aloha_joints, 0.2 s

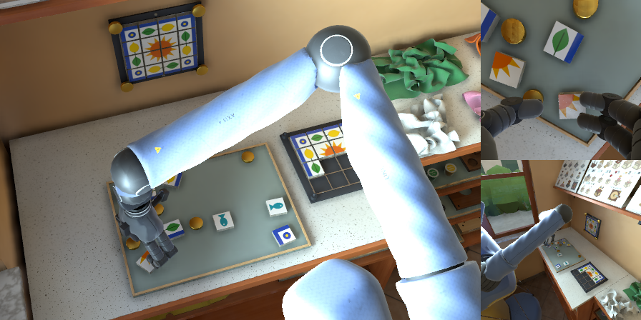R joints 115 -1 -110 105 -64 18 -13, 609 211 45, 1 0 -100, -88 -48 -1, 44, tips 0 -34 159, 15 33 161, -15 33 160. Torso joints 552. Base. Camera -117 233 1358, 55 -19 -81, -31 -95 1
[2.008, -0.013, -1.918, 1.836, -1.118, 0.319, -0.223, 0.29, 0.000, -0.034, 0.159, 0.015, 0.033, 0.161, -0.015, 0.033, 0.160, 0.552, 0.000, 0.000, 0.000]

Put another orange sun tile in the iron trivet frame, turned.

[2.013, -0.012, -1.911, 1.868, -1.112, 0.325, -0.278, 0.29, 0.000, -0.034, 0.159, 0.015, 0.033, 0.161, -0.015, 0.033, 0.161, 0.552, 0.000, 0.000, 0.000]
